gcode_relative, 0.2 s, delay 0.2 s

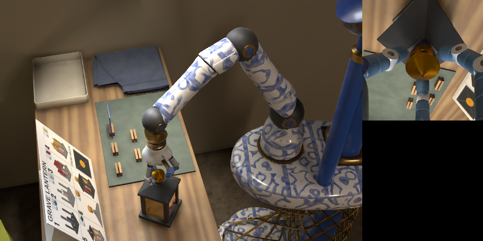R 479 150 1019, 0 -1 -100, 100 -5 0, 44, tips 0 -30 146, 26 15 147, -26 15 146. Base. Camera 426 1212 2384, -1 -69 -73, -100 3 -1

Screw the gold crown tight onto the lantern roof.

G91 G1 X0.3 Y0.3 Z0.6 A0.4 B0.4 C22.1 S43.7
